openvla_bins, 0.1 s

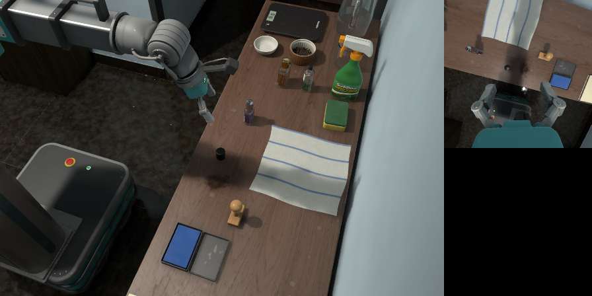R -23 -92 890, 40 56 72, -2 80 -61, 70. Camera 953, -3 -57 -82

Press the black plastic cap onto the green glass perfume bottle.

132 119 133 131 138 135 254
